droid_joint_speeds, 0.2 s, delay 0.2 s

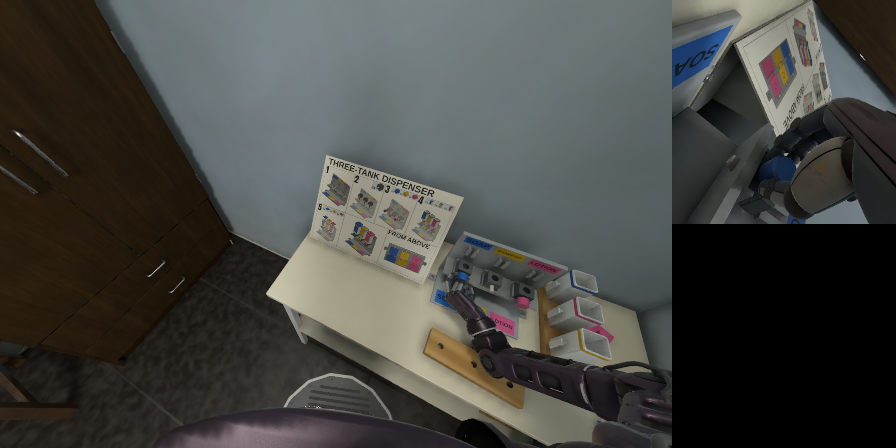R joints 30 56 -99 76 82 66 -103, 450 -308 106, 95 -30 2, 30 95 0, 15, tips 14 25 104, 21 52 105, 4 55 105, -8 36 47, -19 35 43. Torso joints 795. Base. Head 7 52. Camera 119 7 730, 61 7 -79, 12 -99 0

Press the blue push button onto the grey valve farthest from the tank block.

[-0.03, 0.02, 0.01, 0.07, 0.01, 0.02, -0.06, 1.00, -0.009, -0.020, 0.034, -0.001, 0.014, 0.014, 0.002, 0.020, 0.015, 0.000, 0.000, 0.000, 0.000, 0.000, 0.000, 0.000, 0.000, 0.000, 0.00, 0.00, 0.00]
